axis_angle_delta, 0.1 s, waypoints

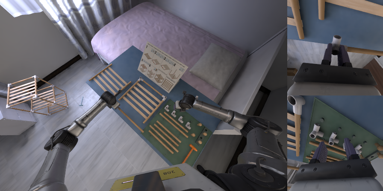R 351 -322 114, 0 0 -100, -24 -97 0, 50. L 468 184 89, -3 -2 -100, -78 -62 3, 20. Base. Camera 215 -10 875, 36 -6 -93, -17 -98 0

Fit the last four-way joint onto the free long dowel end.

right position: 1.7 -6.1 -0.2; rotation: 0.00 0.00 -1.00 9.0
left position: 4.1 3.1 -0.1; rotation: -0.71 0.69 0.16 0.6; gripper: 0.0
base: 0.0 0.0 0.0
